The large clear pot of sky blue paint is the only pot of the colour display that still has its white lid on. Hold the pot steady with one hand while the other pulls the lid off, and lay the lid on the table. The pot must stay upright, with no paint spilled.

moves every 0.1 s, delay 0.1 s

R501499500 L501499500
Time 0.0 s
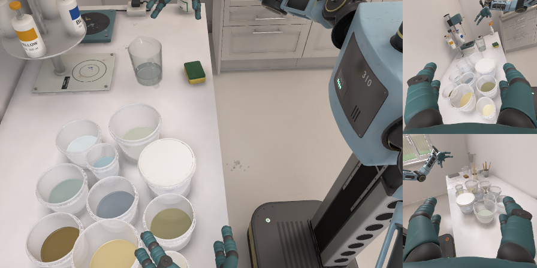C551 R481622463479528406404514525112t519434631i519566631m481566631r481434631e562636506 L495622300465522591588541524112t519566631i519434631m481434631r481566631e575647276

Rt500498499i500503499m500503499r500497499
Rt500490495i500511495m500511495r500489495
R502500500t500480489i500520489m500520489r500480489 L502500500
Rt500476484i500524484m500524484r500476484
Rt500481486i500520485m500520485r500480485
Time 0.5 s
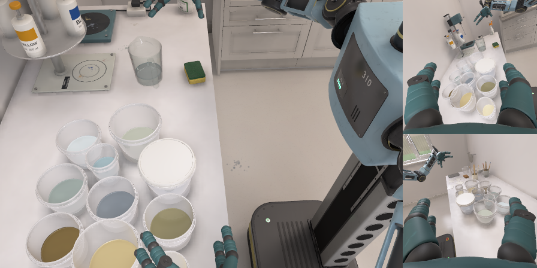C551 R481622463479528406404514525112t519420624i519578625m481578625r481422625e562636506 L494622300465523591588541524112t519566631i519434631m481434631r481566631e575647276

hold
hold
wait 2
Lt500502499i500498499m500498499r500502499
Lt500510495i500490495m500490495r500510495
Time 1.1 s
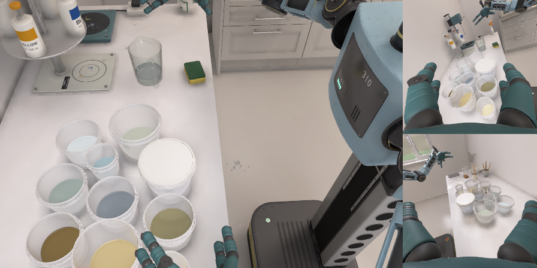C551 R481622463479528406404514525112t519407614i519593614m481593614r481407614e562636506 L495622300465523591588541524112t519566631i519434631m481434631r481566631e575647276

Lt500520489i500480489m500480489r500520489
Lt500524484i500475484m500475484r500525484
Lt500519486i500480485m500480485r500520485
Li500488490m500488490r500512490
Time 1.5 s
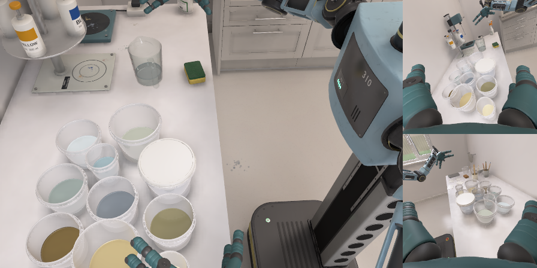C551 R481622463479528406404514525112t519407614i519593614m481593614r481407614e562636506 L495622300465523591588541524112t519588619i519414620m481414620r481586620e575647276

hold
hold
R502500499t500501500i500499501m500499501r500501501 L501500501t500499501i500501501m500501501r500499501
R505506492500502501500t500506504i500494504m500494504r500506504 L502504508501499499500t500494504i500506504m500506504r500494504
R510514484499505502500 L504510517502497497500
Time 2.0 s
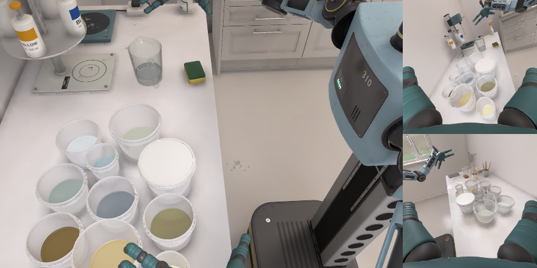C551 R481622463479528406404514525112t519408615i519593614m481593614r481407614e562636506 L495622300465523591588541524112t519594613i519407614m481407614r481593614e575647276

R516525472499508503500t500501501i500499501m500499501r500501501 L506518529504495495500t500494504i500506504m500506504r500494504
R522533462498510504500t500507505i500490507m500490507r500510507 L508524539506493493500t500496502i500506504m500506504r500494504
R525539455498512505500t500501500i500499501m500499501r500501501 L509529545507492492500t500488507i500519511m500519511r500481511
R526542451498512505500t500500499 L508531548507491491500t500501500i500501500m500501500r500499500
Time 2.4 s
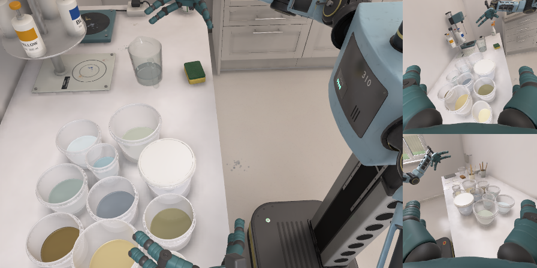C551 R484628456472527408406512532112t519414619i519588618m481588618r481412618e572639509 L495627307462521590589536529112t519586619i519414619m481414619r481586619e580653278

R526543451498513505500 L508531548507491491500t500503498i500497497m500497497r500503497
R525544451498513505500t500498499 L507531548507491491500
R524544452497513505500 L506532548508491491500i500495497m500495497r500505497
R523544452497513505500 L506532548508491491500
